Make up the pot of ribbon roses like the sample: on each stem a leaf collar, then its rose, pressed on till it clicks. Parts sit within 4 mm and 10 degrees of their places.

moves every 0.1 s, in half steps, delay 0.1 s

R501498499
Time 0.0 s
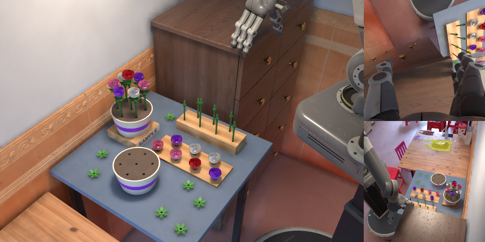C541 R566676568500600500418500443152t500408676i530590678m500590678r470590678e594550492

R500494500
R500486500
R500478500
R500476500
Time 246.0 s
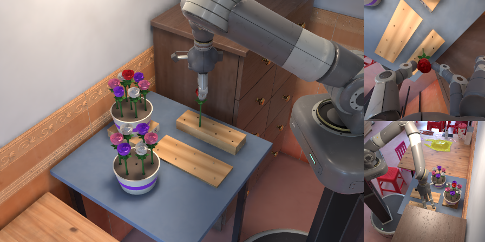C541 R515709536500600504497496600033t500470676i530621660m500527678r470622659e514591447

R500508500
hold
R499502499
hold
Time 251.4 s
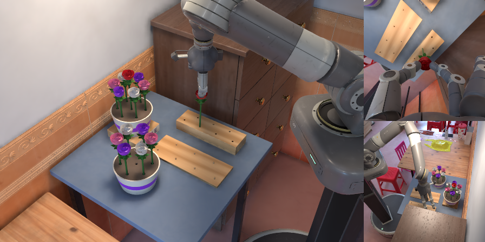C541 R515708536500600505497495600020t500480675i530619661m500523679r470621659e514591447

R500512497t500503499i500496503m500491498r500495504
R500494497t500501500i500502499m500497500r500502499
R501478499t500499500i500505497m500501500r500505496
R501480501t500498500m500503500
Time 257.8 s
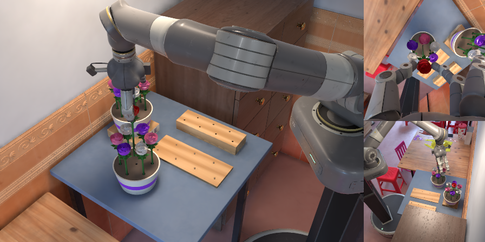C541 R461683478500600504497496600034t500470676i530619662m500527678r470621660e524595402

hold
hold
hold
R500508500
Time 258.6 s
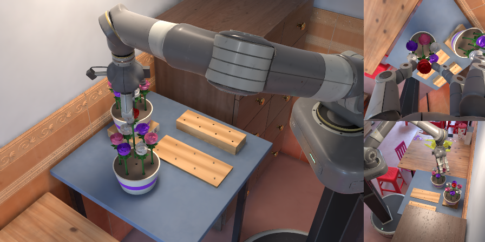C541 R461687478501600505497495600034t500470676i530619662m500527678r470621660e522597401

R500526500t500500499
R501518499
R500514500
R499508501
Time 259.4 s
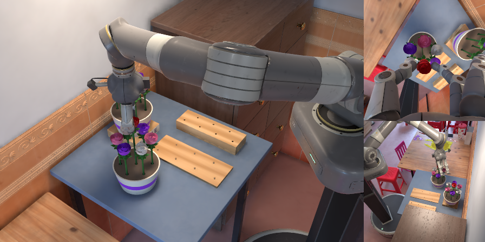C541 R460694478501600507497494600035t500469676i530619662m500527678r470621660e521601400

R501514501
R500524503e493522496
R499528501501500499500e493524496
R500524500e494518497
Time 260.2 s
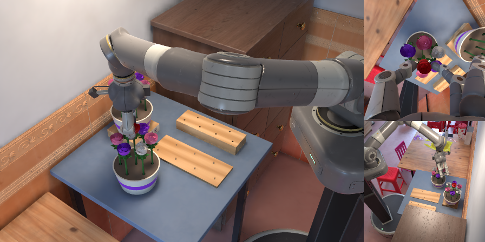C541 R460701479502600507497493600035t500469676i530619662m500527678r470621660e519606400

Rt500499500i500501500m500501500
R500500500t500497500m500502500
Rt500496500m500504500
Rt500495500i500500501m500505500
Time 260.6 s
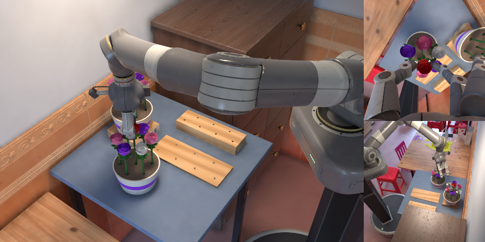C541 R460701479502600507497493600038t500468676i530618663m500529679r470621660e519606400

Rt500495500i500503497m500507500r500502499
Rt500496500i500504496r500502498
Ri500504496r500502498
Ri500505496r500502498
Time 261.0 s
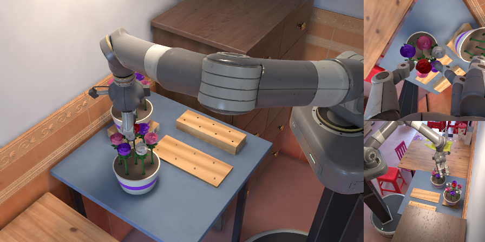C541 R460701479502600507497493600049t500463676i530618663m500536679r470622660e519606400

Ri500507494r500505496
Ri500505496
Ri500504497r500503497
hold
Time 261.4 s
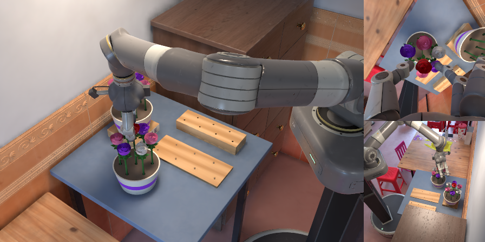C541 R460701479502600507497493600051t500462676i530623659m500536679r470624657e519606400

hold
R500488500
R500476500
R501454499
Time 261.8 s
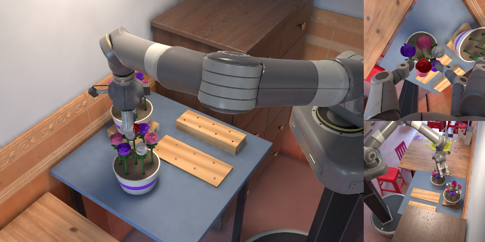C541 R460699479502600507497493600051t500462676i530624658m500536679r470625657e519606400

R502436493
R507430463499500501500
R514436430e548462458
R520454407497500500500e557476441
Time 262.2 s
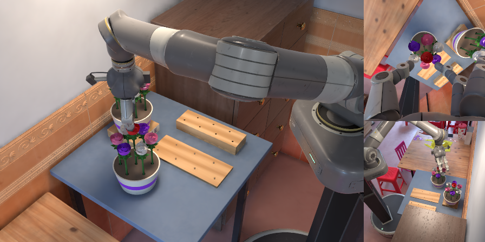C541 R461686473501600507497493600051t500462676i530624658m500536679r470625657e524598398

R522472397497500500500
R520482410497500500500
R517486427497500500500
R512492451
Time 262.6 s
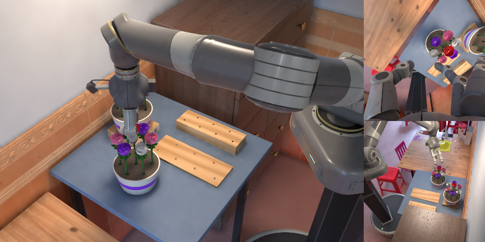C541 R466679453500600505497495600051t500462676i530624658m500536679r470625657e537593385

R507496472
R502498487
hold
hold
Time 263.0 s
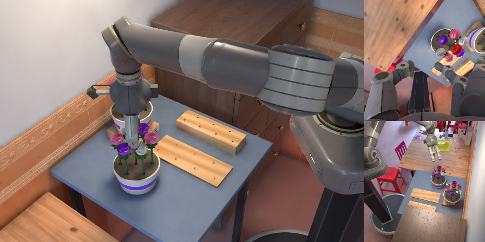C541 R467678447500600505497495600051t500462676i530624658m500536679r470625657e542592382

hold
hold
hold
hold
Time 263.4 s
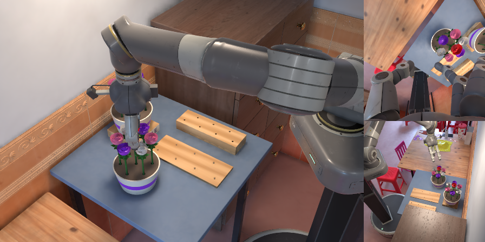C541 R467678447500600504497496600051t500462676i530624658m500536679r470625657e542592382

hold
hold
hold
hold
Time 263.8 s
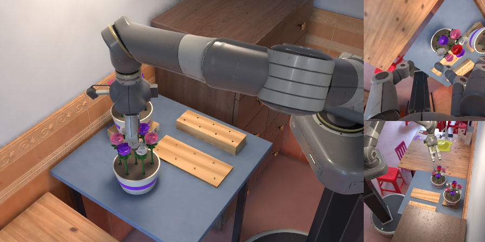C541 R467678447500600504497496600051t500462676i530624658m500536679r470625657e542592382

done
